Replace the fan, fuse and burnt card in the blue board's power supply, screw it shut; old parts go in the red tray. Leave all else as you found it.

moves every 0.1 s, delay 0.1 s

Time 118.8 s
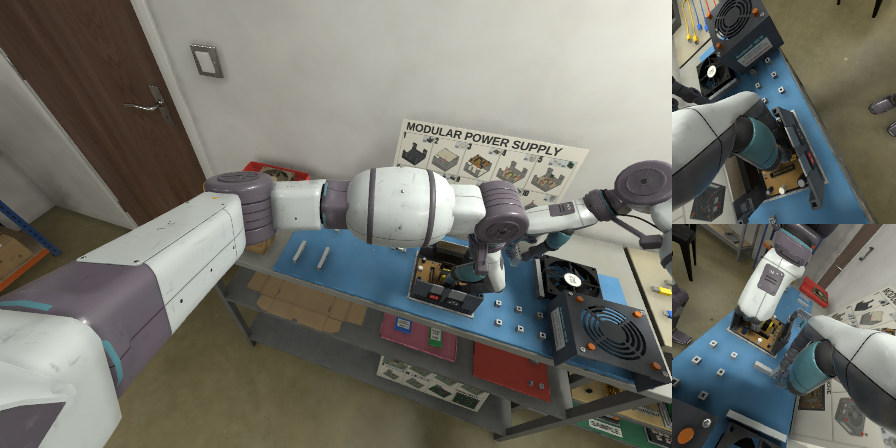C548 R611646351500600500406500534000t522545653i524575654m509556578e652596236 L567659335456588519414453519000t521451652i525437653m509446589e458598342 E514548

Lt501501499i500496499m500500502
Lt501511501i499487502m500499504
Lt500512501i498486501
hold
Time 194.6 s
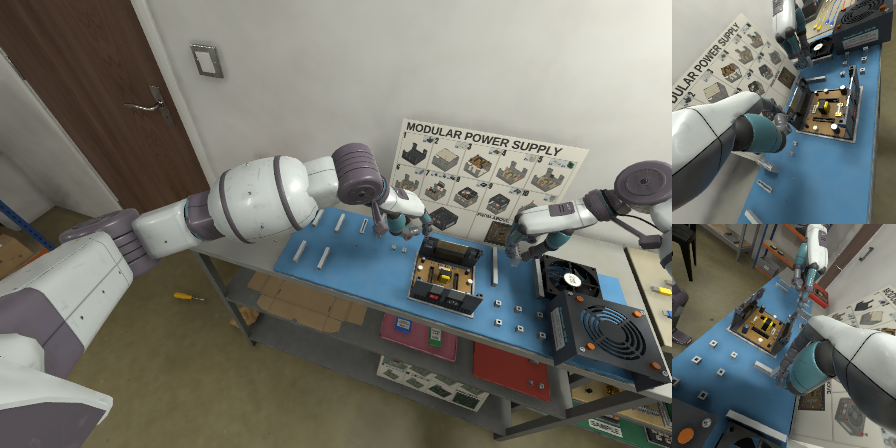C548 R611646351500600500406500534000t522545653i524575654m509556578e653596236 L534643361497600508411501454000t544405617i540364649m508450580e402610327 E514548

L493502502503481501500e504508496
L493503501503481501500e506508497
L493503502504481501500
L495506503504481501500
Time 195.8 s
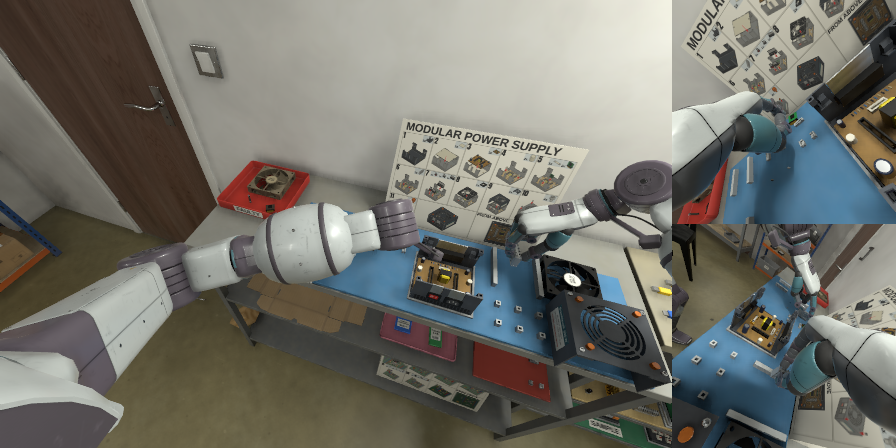C548 R611646351500600500406500534000t522545653i524575654m509556578e652596236 L534660371485597516463510408000t544405617i540363649m508450580e419625321 E514548

L501509503
hold
hold
hold
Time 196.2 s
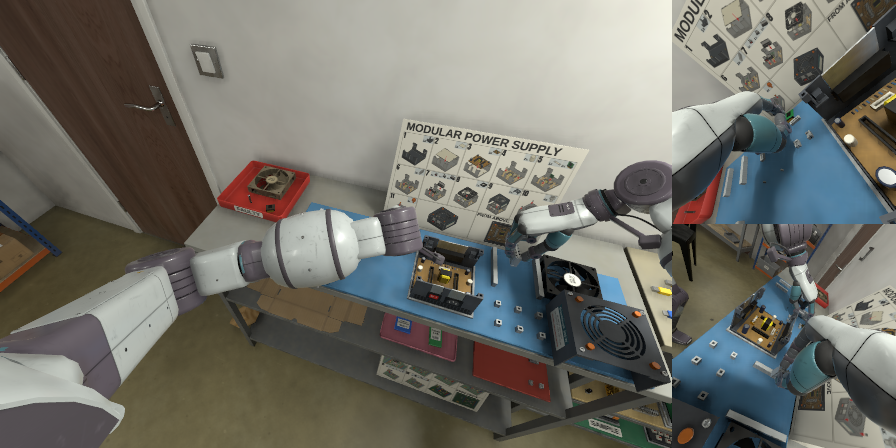C548 R611646351500600500406500534000t522545653i524575654m509556578e652596236 L535663372484597517464510407000t544405617i540363649m508450580e420626321 E514548

L502504499
L503508498
L503509498
L501506499
hold
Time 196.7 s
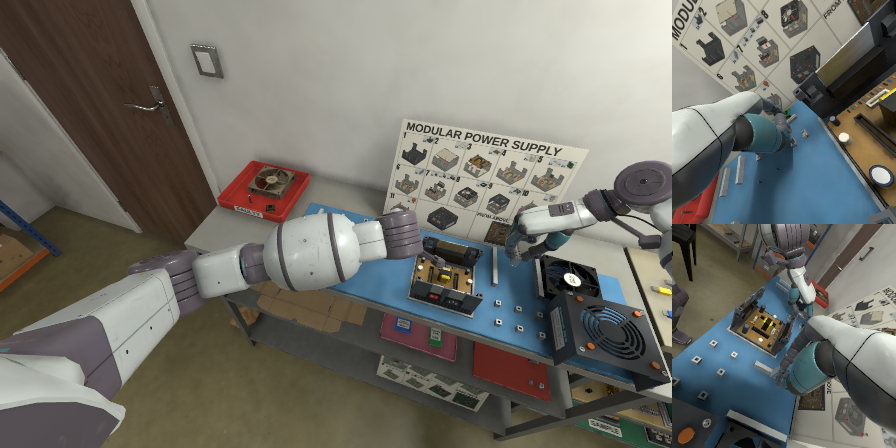C548 R611646351500600500406500534000t522545653i524575654m509556578e652596236 L536666372484597517464510407000t544405617i540363649m508450580e421628320 E514548

L500501499
Li500501501
hold
hold
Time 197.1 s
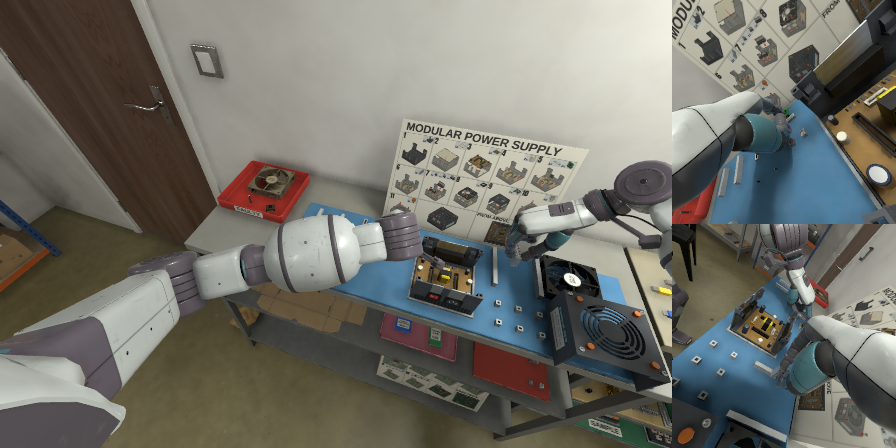C548 R611646351500600500406500534000t522545653i524575654m509556578e652596236 L536667372484597517464510407000t544405617i540363650m508450580e421628320 E514548

L500501500
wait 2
L500501500
Li500502500
hold
L500501500
hold
L497501501
L494501502i500502501
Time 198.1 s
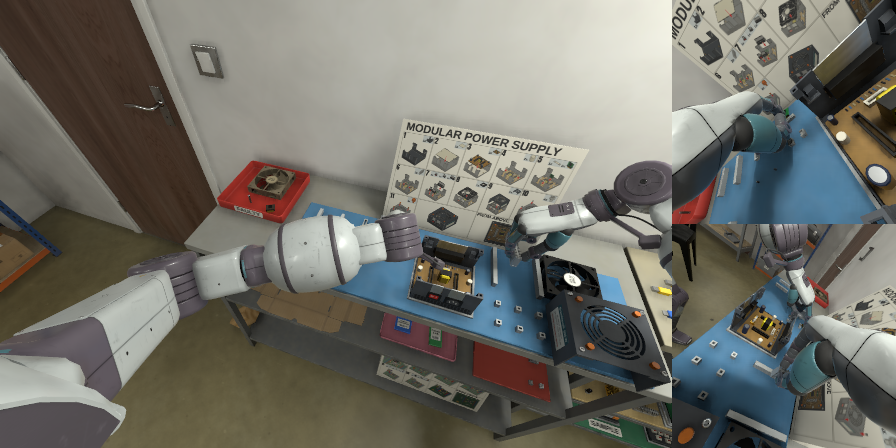C548 R611646351500600500406500534000t522545653i524575654m509556578e652596236 L536667372484597517464511407000t544405617i540364649m508450580e421628320 E514548

L492501503
L492501503
L492501503i499502501
L492501503
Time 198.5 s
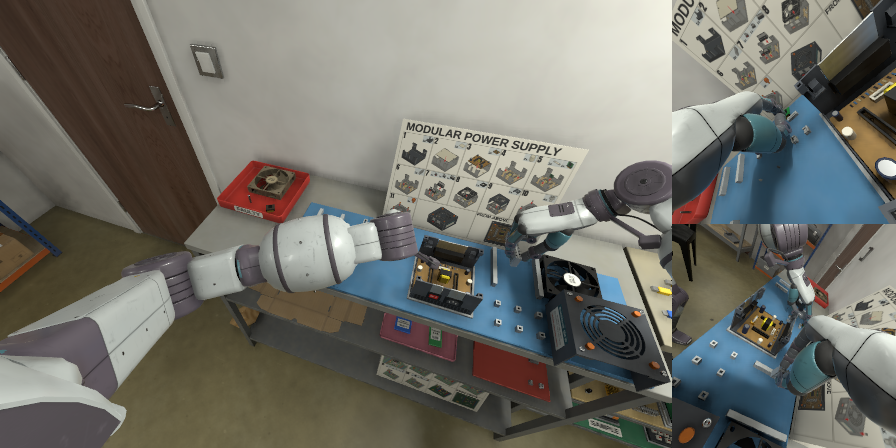C548 R611646351500600500406500534000t522545653i524575654m509556578e652596236 L533667373484597517463511408000t544405617i541364649m508450580e418627319 E514548

L491501504
L492501504i499502501
L494501503
Li499502501
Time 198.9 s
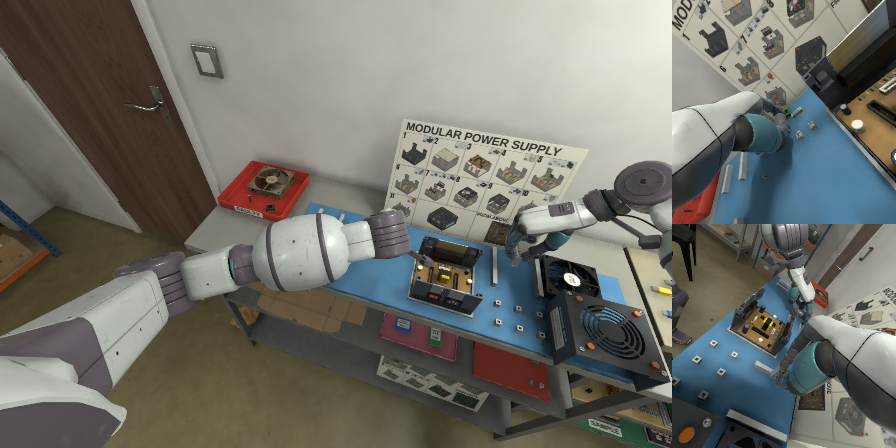C548 R611646351500600500406500534000t522545653i524575654m509556578e652596236 L530667374484597517463511408000t544405617i540364649m508450580e415627319 E514548

hold
Li498503501
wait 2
L499501500
L497501500
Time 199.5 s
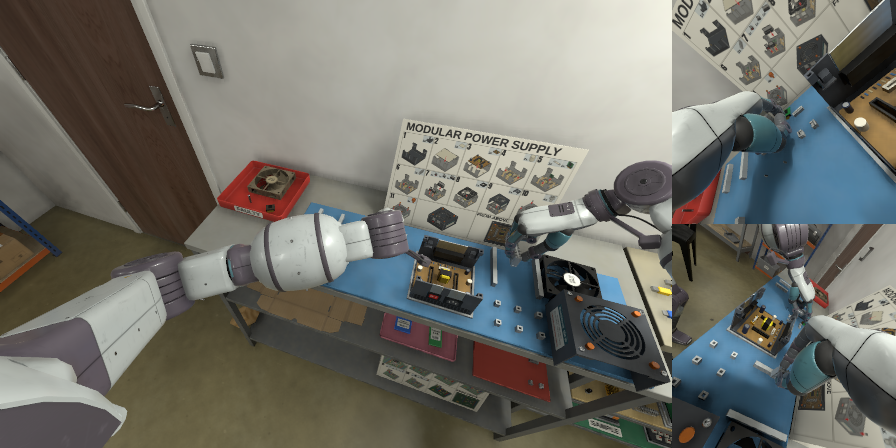C548 R611646351500600500406500534000t522545653i524575654m509556578e652596236 L530667374485597517463511408000t544405617i539364649m508450580e415627319 E514548

L495501500i500503502
L494501500
L495501498
L495501495i500502501
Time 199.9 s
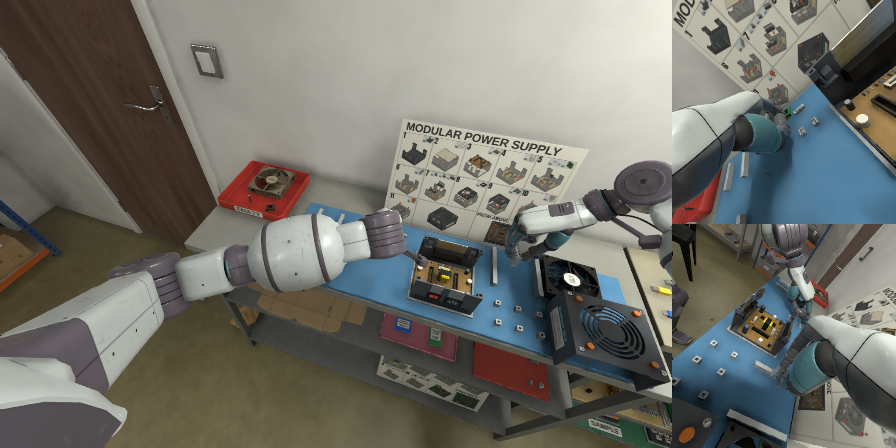C548 R611646351500600500406500534000t522545653i524575654m509556578e652596236 L528667374485597518463511408000t544405617i540363650m508450580e413627318 E514548

L495501491i499502500
L495502489i499502501
L495502489i500503501
L496500489i500504501
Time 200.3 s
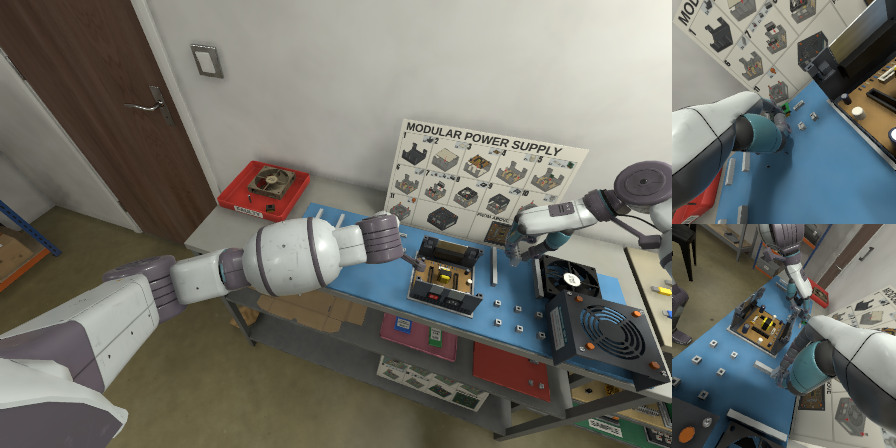C548 R611646351500600500406500534000t522545653i524575654m509556578e652596236 L526667370485597517464511407000t544405617i540362649m508450580e411628316 E514548

L496500489
L497501489
L496502489
L496501489
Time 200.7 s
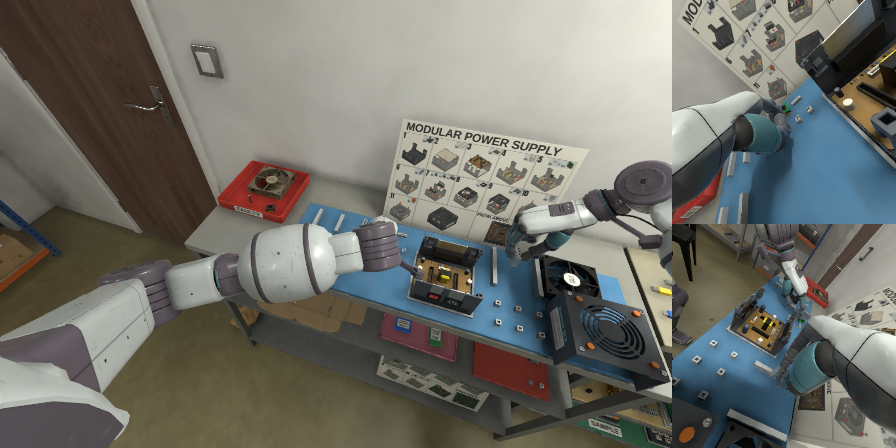C548 R611646351500600500406500534000t522545653i524575654m509556578e652596236 L525667366485597517464511407000t544405617i540364650m508450580e409629315 E514548

L496501488
L496501488
L496502491i501503501
L498501495
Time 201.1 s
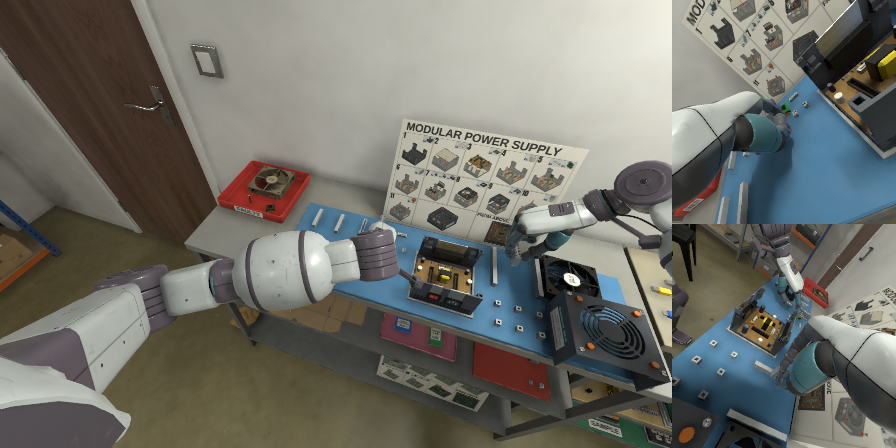C548 R611646351500600500406500534000t522545653i524575654m509556578e652596236 L523667361485597517464511407000t544405617i540364649m508450580e407630313 E514548

L499501498
hold
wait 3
Li500505501
hold
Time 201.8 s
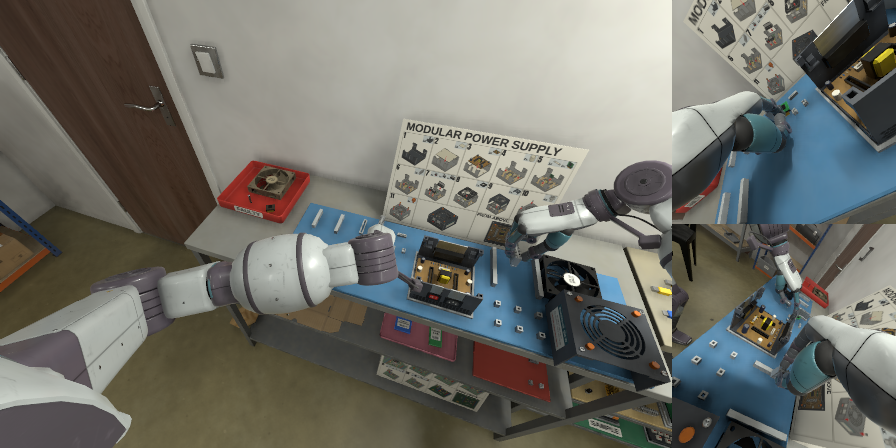C548 R611646351500600500406500534000t522545653i524575654m509556578e652596236 L523667360484597517464511407000t544405617i540364649m508450580e407630312 E514548

Li500505502
Li500506502
hold
Li500505502
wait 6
Li501504502
Li501503502
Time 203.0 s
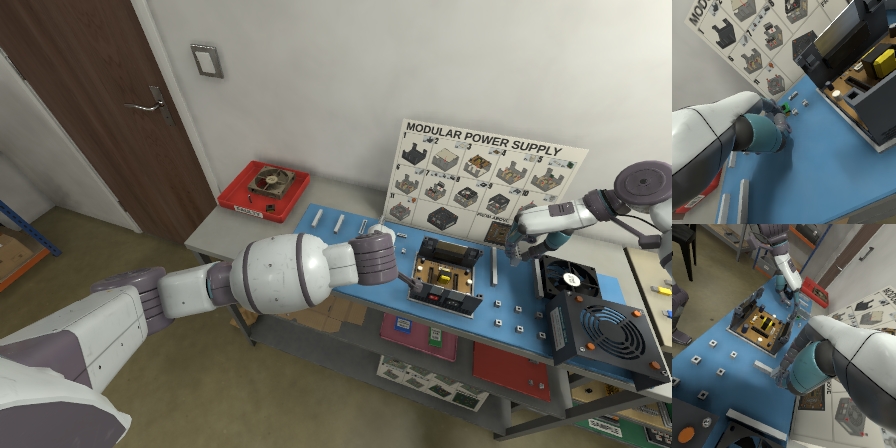C548 R611646351500600500406500534000t522545653i524575654m509556578e652596236 L523667360485597518464511407000t544405617i540365650m508450580e407630313 E514548

hold
Li500502501
Li500504501
L500502501
Rt502507498 Li500504500
Li501501500
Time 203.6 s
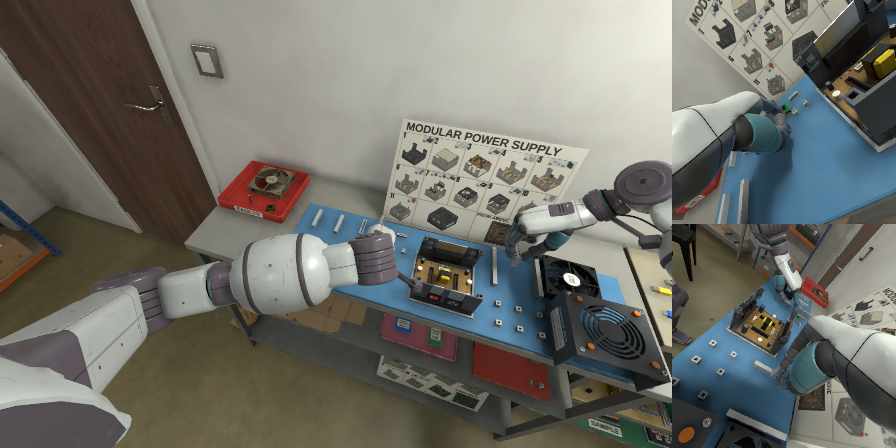C548 R611646351500600500406500534000t522545653i524575654m509556578e652596236 L523667360485597518464511407000t544405617i540365650m508450580e407630313 E514548

Li500502500
Li500502500
hold
hold
Li500502501
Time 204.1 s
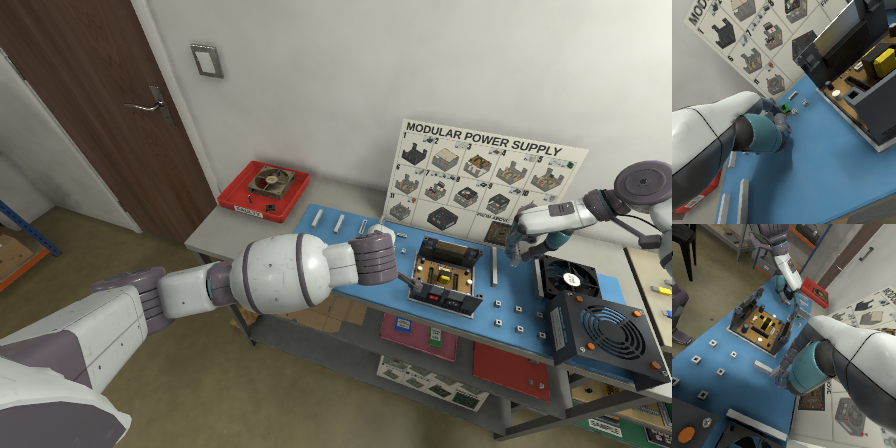C548 R611646351500600500406500534000t523545653i524575654m509556578e652596236 L523667360485597518464511407000t544405617i540364649m508450580e407630313 E514548

hold
Li500502502
Li500504502
Li501503501
L500500500500500500500
hold
L500500501499501501500i500501501
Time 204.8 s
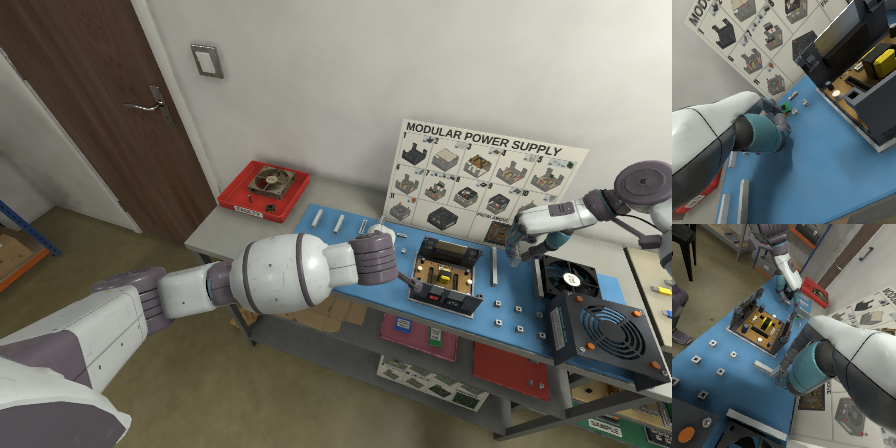C548 R611646351500600500406500534000t523545653i524575654m509556578e652596236 L523667360485597518464511407000t544405617i540365650m508450580e407630312 E514548

L500499501
L500498501
L502496503499500500500
L505493506i500499500
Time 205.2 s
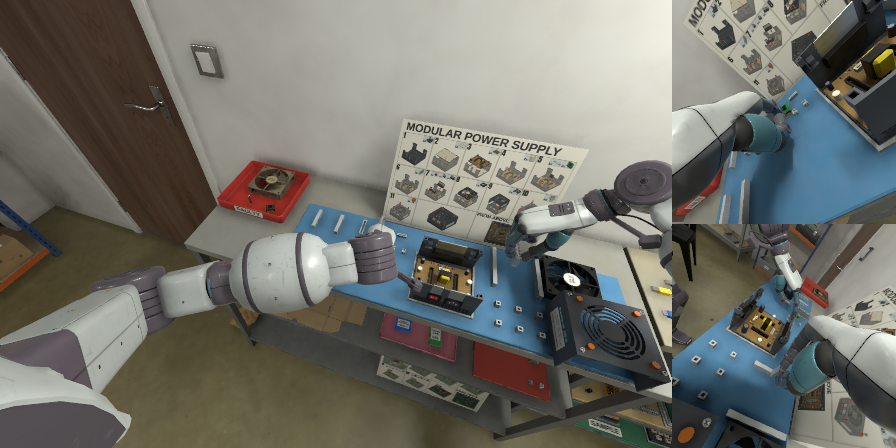C548 R611646351500600500406500534000t523545653i524575654m509556578e653596236 L523666360484597517463510408000t544405617i540366651m508450580e407629313 E514548

L505494505i500499499
L503497502i500499499
Li500499499
hold
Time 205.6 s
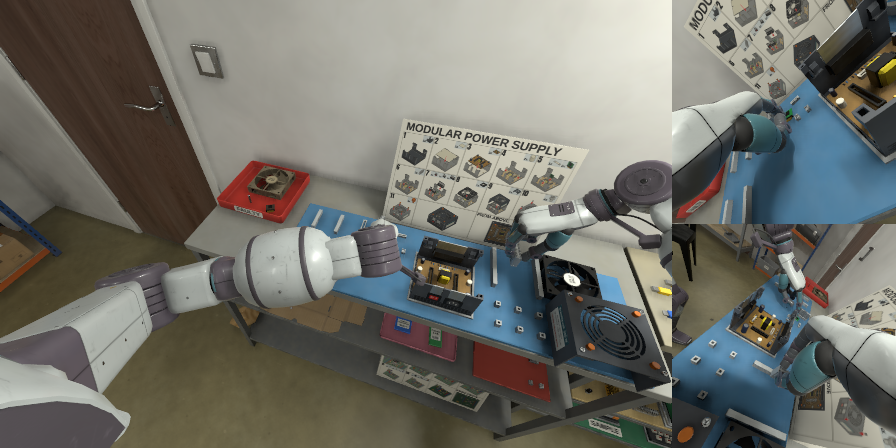C548 R611646351500600500406500534000t523545653i524575654m509556578e652596236 L524664362484597517463510408000t544405617i540365650m508450580e409629314 E514548

L500500500
L503502503
L508504506
L508506506
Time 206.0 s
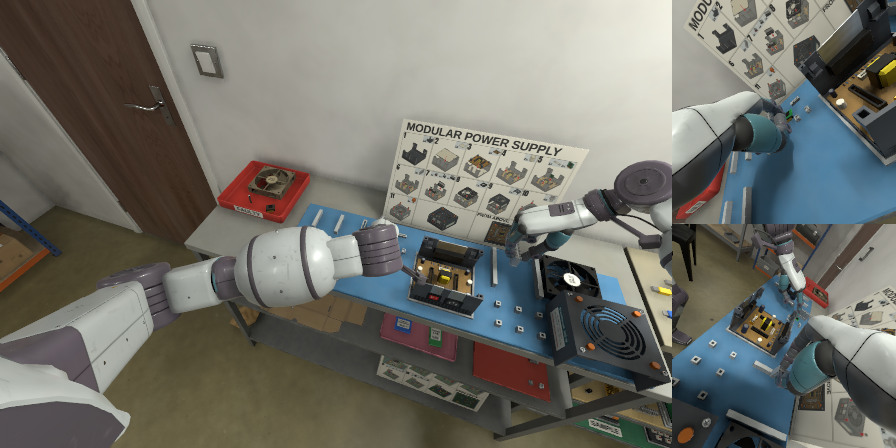C548 R611646351500600500406500534000t523545653i524575654m509556578e653596236 L526665363484597517463510408000t544405617i540364650m508450580e410629315 E514548

Rt500507497 L505507503
L501505500
hold
Rt500509498i501491497 L499501500
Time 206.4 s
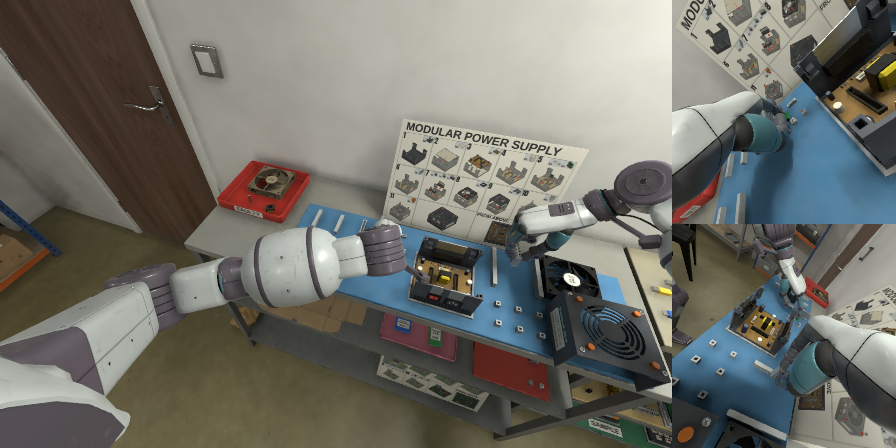C548 R611646351500600500406500534000t522545653i524574654m509556578e653596236 L527667363484597517463510408000t544405617i540364649m508450580e411630314 E514548

hold
hold
L500501500
hold
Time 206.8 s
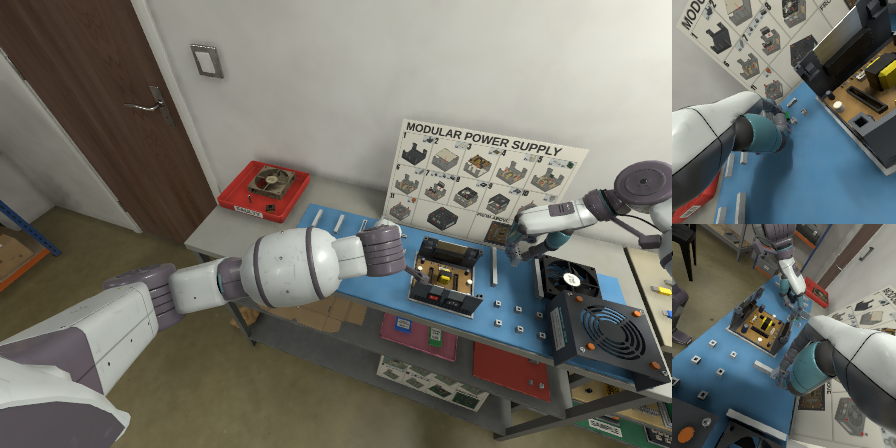C548 R611646351500600500406500534000t522545653i524574654m509556578e652596236 L527667364485597517463510408000t544405617i540363649m508450580e411630314 E514548

L500502500
hold
Li499501501
hold
L499501500i500502501
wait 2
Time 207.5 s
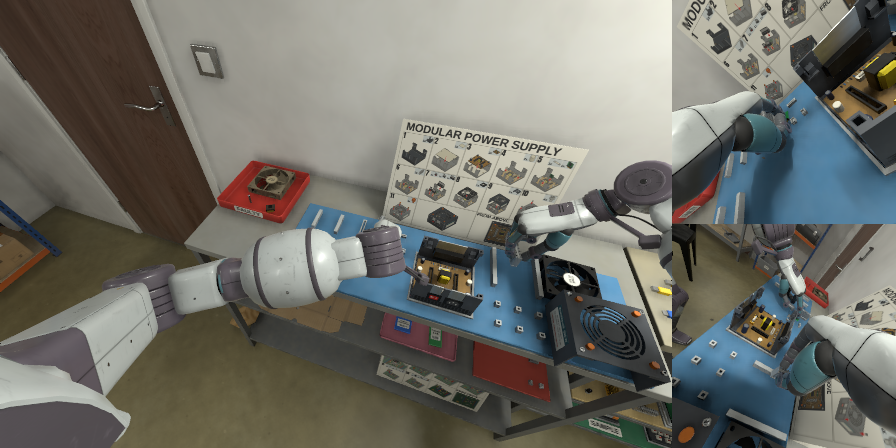C548 R611646351500600500406500534000t522545653i524574654m509556578e652596236 L527667364485597517463511408000t544405617i540363650m508450580e411630314 E514548

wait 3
Li500502501
hold
L497501500i500503501
L495501499i500502500
Rt502509497 L494501499
L494501497i500503501
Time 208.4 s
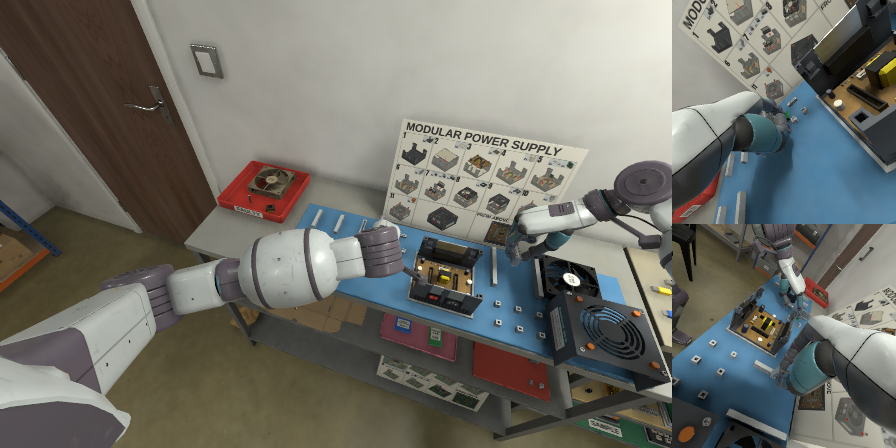C548 R611646351500600500406500534000t522545653i524574654m509556578e652596236 L525667363485597517463511408000t544405617i540363649m508450580e409630314 E514548

L494501494
L495501491
L495501489i499503501
L495501488499500501500
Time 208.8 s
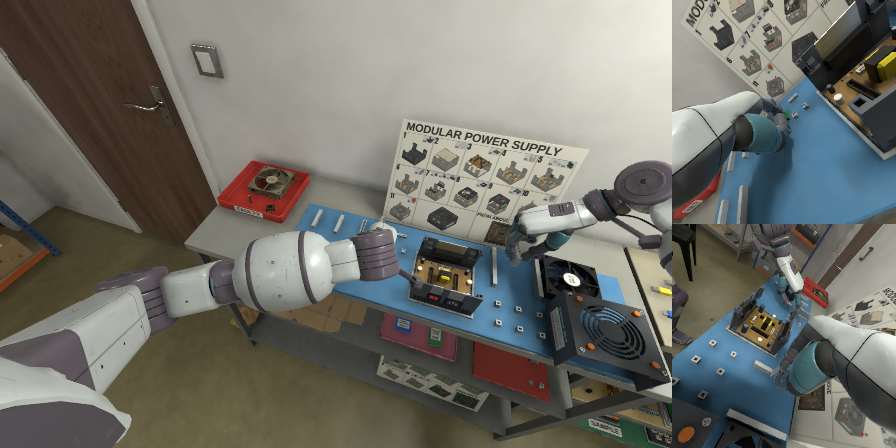C548 R611646351500600500406500534000t522545653i524574654m509556578e653596236 L523667361485597517463511408000t544405617i540364649m508450580e407630312 E514548

L495502489
L496501490
L497501490
L497501489
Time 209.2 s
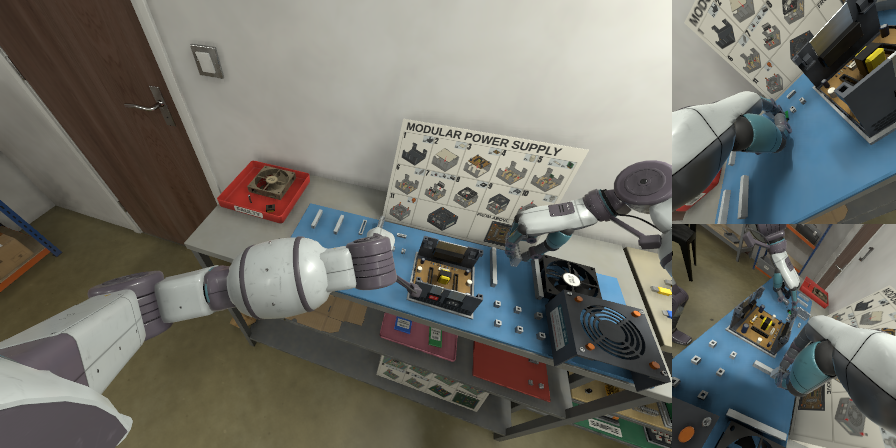C548 R611646351500600500406500534000t522545653i524574654m509556578e652596236 L522667356485597517463510408000t544405617i540364649m508450580e406631310 E514548

L496501490
L496501490i501503501
L497501490
L497501490
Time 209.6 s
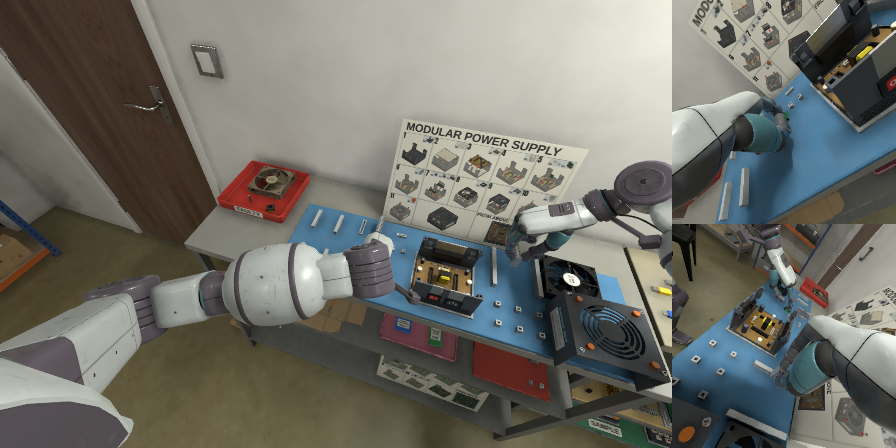C548 R611646351500600500406500534000t522545653i524574654m509556578e652596236 L520667352485597517463510408000t544405617i540364649m508450580e404632309 E514548

L496501490
L496501490
L496501490i500503502
L496501490
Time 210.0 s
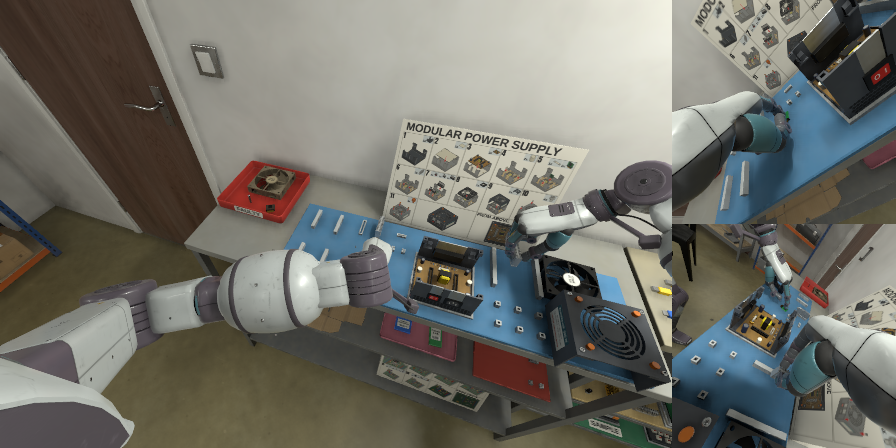C548 R611646351500600500406500534000t522545653i524574654m509556578e652596236 L519667348485597517463510408000t544405617i540364649m508450580e403633307 E514548

L496501490
L497502491
L498502494i500503501
Li500503501
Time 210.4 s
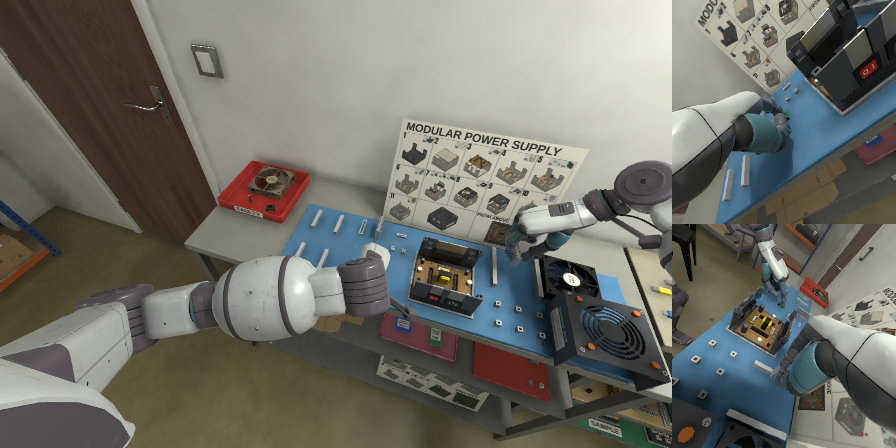C548 R611646351500600500406500534000t522545653i524574654m509556578e652596236 L517667345485597517463511408000t544405617i540363650m508450580e401633305 E514548

hold
hold
L500501500
L500497500
L501489501i500504501
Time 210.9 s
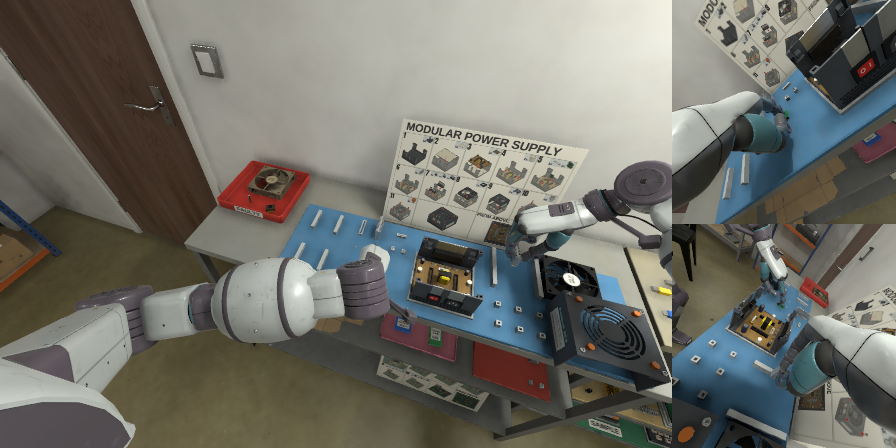C548 R611646351500600500406500534000t522545653i524574654m509556578e652596236 L517666344485597517463510408000t544405617i540363650m508450580e401633305 E514548

L500484502498502501500i500504501
L499483503497507500500i500501500
L496485504496511499500i500498499
L495485505495515498500
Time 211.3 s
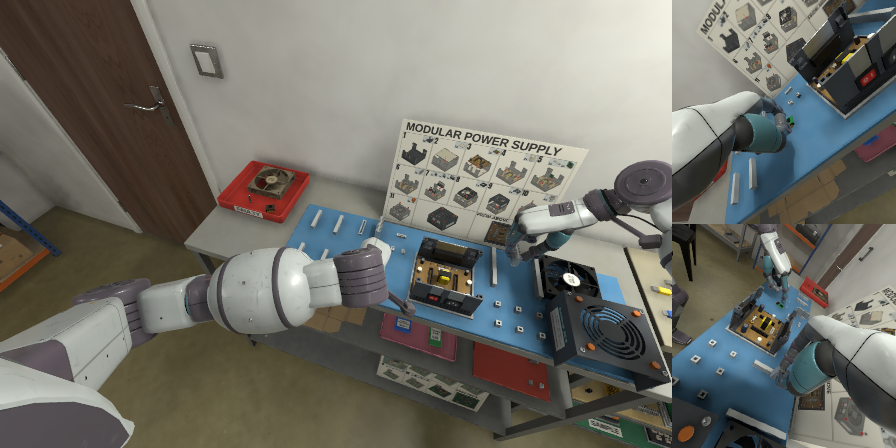C548 R611646351500600500406500534000t522545653i524574654m509556578e652596236 L517660345486598515455507411000t544405617i540366650m508450580e399630308 E514548

L494484506495517497500e472474509
L494484506494519497500i500499500
L494485506494519497500
L497487507494519497500
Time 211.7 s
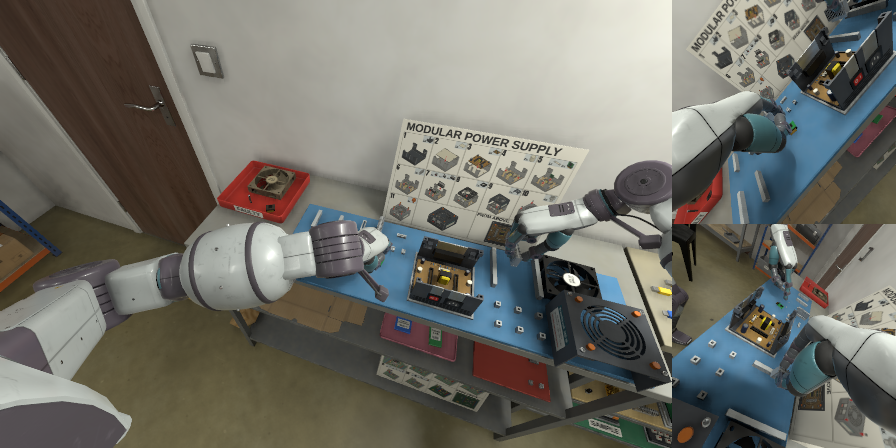C548 R611646351500600500406500534000t522545653i524574654m509556578e653596236 L515655347491599512437503423000t544405617i540364650m508450580e391622311 E514548

L500491507496519498500
L503495508497519499500
L505498508497519499500
L507500508497519500500
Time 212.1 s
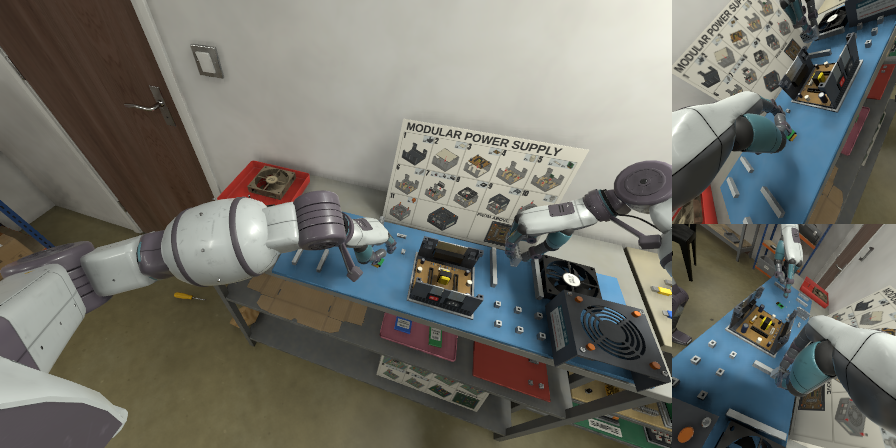C548 R611646351500600500406500534000t522545653i524574654m509556578e653596236 L515652350495599509419501442000t544405617i540364650m508450580e384613314 E514548

L507500508498519500500
L507500508498519499500
L507499508498519499500
L507499508498519499500e504485513
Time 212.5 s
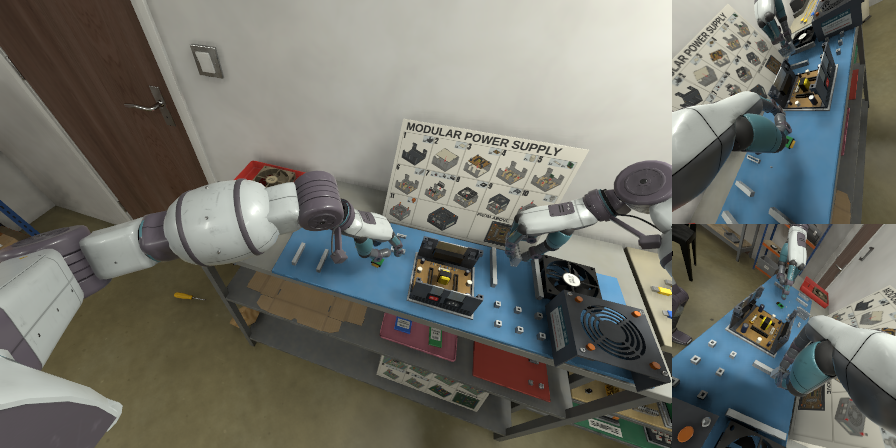C548 R611646351500600500406500534000t522545653i524574654m509556578e652596236 L519651353497600507405499469000t544405617i540364650m508450580e384607319 E514548

L507499508498519500500
L507500509498519500500
L507500508497519500500
L507500508497519500500
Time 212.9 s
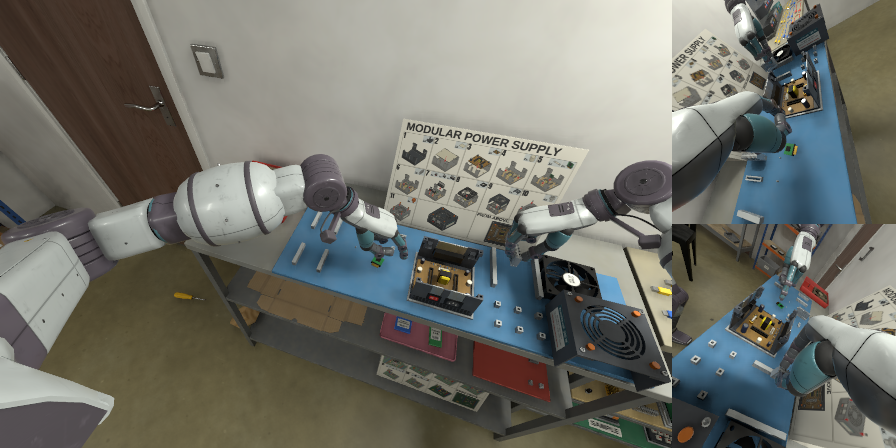C548 R611646351500600500406500534000t522545653i524574654m509556578e652596236 L522651356498600505400498496000t544405617i540364650m508450580e388602325 E514548

L507499508498519500500
L507499508498519500500
L507499508498519500500
L506499508498519500500
